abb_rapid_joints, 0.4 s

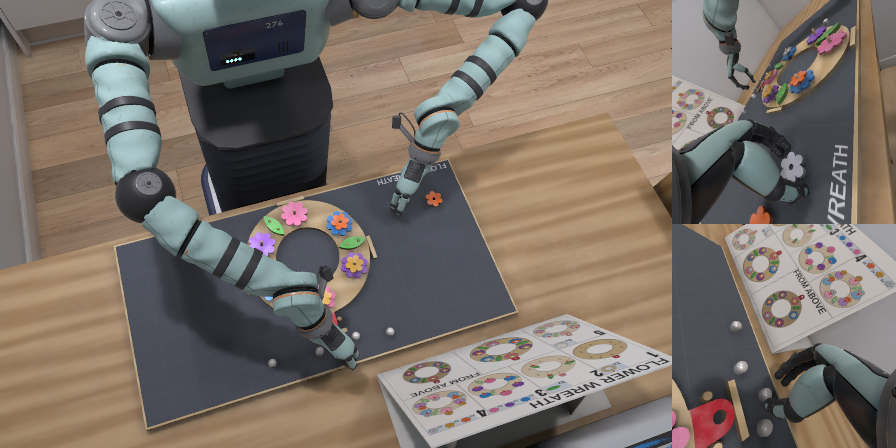R joints 91 26 -91 57 88 -43 43, 656 -1 51, 0 0 -100, 87 50 0, 25, tips 13 21 104, 20 58 105, 6 59 106. L joints 36 85 -57 134 54 -43 48, 374 236 28, 0 0 -100, -78 63 0, 45, tips 13 -11 105, 20 -68 105, 5 -68 105. Torso joints 226. Base. Camera 848 -121 1128, -38 17 -91, 30 95 5
T_ROB_R: MoveAbsJ [90.6,25.5,-91.0,57.2,87.7,-43.4,42.6], vmax, fine, tool0;
T_ROB_R: g_MoveTo 25.3;
T_ROB_R: Set_thumb [12.6,20.5,104.2];
T_ROB_R: Set_index [19.9,58.2,105.0];
T_ROB_R: Set_middle [5.6,58.7,105.6];
T_ROB_L: MoveAbsJ [36.2,85.4,-57.1,134.3,54.4,-43.5,47.9], vmax, fine, tool0;
T_ROB_L: g_MoveTo 44.8;
T_ROB_L: Set_thumb [12.6,-10.8,104.8];
T_ROB_L: Set_index [20.0,-68.0,105.5];
T_ROB_L: Set_middle [5.1,-68.5,105.0];
Set_torso [226.2];
Set_base [0.0,0.0,0.0];

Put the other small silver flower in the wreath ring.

T_ROB_R: MoveAbsJ [90.6,25.5,-90.9,57.0,87.8,-43.4,42.5], vmax, fine, tool0;
T_ROB_R: g_MoveTo 25.8;
T_ROB_R: Set_thumb [12.7,20.2,104.3];
T_ROB_R: Set_index [19.9,58.4,105.1];
T_ROB_R: Set_middle [5.6,58.9,105.7];
T_ROB_L: MoveAbsJ [36.2,85.3,-57.2,134.2,54.4,-43.4,47.8], vmax, fine, tool0;
T_ROB_L: g_MoveTo 33.9;
T_ROB_L: Set_thumb [12.6,-15.9,104.8];
T_ROB_L: Set_index [20.0,-61.5,105.5];
T_ROB_L: Set_middle [5.1,-62.2,105.1];
Set_base [0.0,-0.1,0.0];
